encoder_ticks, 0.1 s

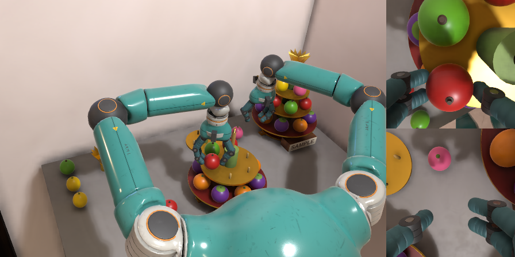R joints 118 67 -82 84 -85 81 -47, 626 -235 152, 19 0 -98, 1 -100 0, 36, tips 0 -27 146, 12 26 147, -12 26 146. L joints 126 42 -76 103 -75 90 -29, 433 -11 167, 0 0 -100, -46 -89 0, 43, tips 0 30 145, 12 -30 147, -12 -30 147. Torso joints 388. Base. Camera -392 331 967, 75 -25 -61, -27 -96 6
3389,2808,1110,3006,1076,2971,1517,36,0,-27,146,12,26,147,-12,26,146,3479,2531,1178,3216,1192,3067,1716,43,0,30,145,12,-30,147,-12,-30,147,388,0,0,2048

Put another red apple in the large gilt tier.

3391,2809,1111,3007,1077,2973,1518,36,0,-27,146,12,26,147,-12,27,147,3482,2534,1163,3220,1191,3052,1715,46,0,32,145,12,-32,147,-12,-32,147,387,0,0,2048
